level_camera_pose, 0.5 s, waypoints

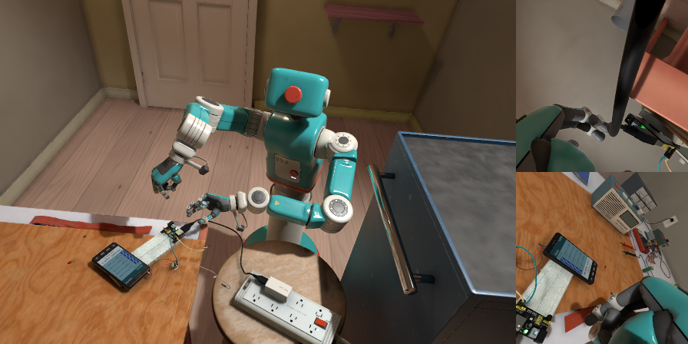R -172 550 566, 0 100 0, -84 0 -55, 0, tips 14 29 54, 12 32 82, 4 29 49, -7 27 44, -14 26 39. L -117 639 586, -69 -2 -73, 73 -10 -68, 34, tips 10 -8 82, 16 -52 83, 4 -52 83, -6 -27 44, -14 -26 39. Camera 1426, 4 64 77, 100 -6 0
R457638392500600500416500445000t500500500i500500500m500500500r500500500l500500500 L471660397431498427573490432034t500500500i500500500m500500500r500500500l500500500

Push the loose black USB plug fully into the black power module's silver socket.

R456631395500600500416500445000t500501500i499500500l500500501 L475648399431498427573490432032t500498500m500501500r500500499
